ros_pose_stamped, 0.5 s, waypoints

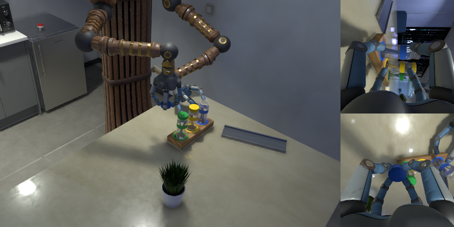R 774 -214 231, 0 0 -100, 60 80 -1, 47, tips 0 -33 178, 33 0 178, 0 34 178, -33 0 177. L 719 28 106, 99 7 -12, 4 71 70, 98, tips 0 58 179, 58 0 179, 1 -59 179, -59 0 179. Base. Camera 1880 -949 1123, -67 46 -58, 53 84 6
right_pose: {position: {x: 0.7742, y: -0.2142, z: 0.2310}, orientation: {x: -0.316, y: -0.949, z: 0.003, w: 0.001}}
right_gripper: {position: 0.0468}
right_thumb: {thumb_x: 0.0000, thumb_y: -0.0329, thumb_z: 0.1777}
right_index: {index_x: 0.0335, index_y: -0.0002, index_z: 0.1777}
right_middle: {middle_x: 0.0004, middle_y: 0.0335, middle_z: 0.1777}
right_ring: {ring_x: -0.0326, ring_y: -0.0003, ring_z: 0.1774}
left_pose: {position: {x: 0.7188, y: 0.0281, z: 0.1060}, orientation: {x: 0.263, y: 0.701, z: 0.274, w: 0.603}}
left_gripper: {position: 0.0976}
left_thumb: {thumb_x: 0.0000, thumb_y: 0.0585, thumb_z: 0.1789}
left_index: {index_x: 0.0584, index_y: -0.0003, index_z: 0.1786}
left_middle: {middle_x: 0.0006, middle_y: -0.0587, middle_z: 0.1787}
left_ring: {ring_x: -0.0588, ring_y: 0.0001, ring_z: 0.1785}
base: {forward: 0.0000, left: 0.0000, turn_left: 0.000}

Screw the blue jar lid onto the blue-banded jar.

right_pose: {position: {x: 0.7826, y: -0.0128, z: 0.2430}, orientation: {x: -0.076, y: -0.997, z: 0.000, w: 0.000}}
right_gripper: {position: 0.0318}
right_thumb: {thumb_x: 0.0000, thumb_y: -0.0118, thumb_z: 0.1664}
right_index: {index_x: 0.0034, index_y: -0.0008, index_z: 0.1606}
right_middle: {middle_x: 0.0007, middle_y: 0.0026, middle_z: 0.1609}
right_ring: {ring_x: -0.0036, ring_y: 0.0014, ring_z: 0.1614}
left_pose: {position: {x: 0.7189, y: 0.0287, z: 0.1063}, orientation: {x: 0.263, y: 0.701, z: 0.274, w: 0.603}}
left_gripper: {position: 0.0980}
left_index: {index_x: 0.0585, index_y: -0.0002, index_z: 0.1785}
left_middle: {middle_x: 0.0005, middle_y: -0.0588, middle_z: 0.1787}
left_ring: {ring_x: -0.0590, ring_y: 0.0001, ring_z: 0.1784}
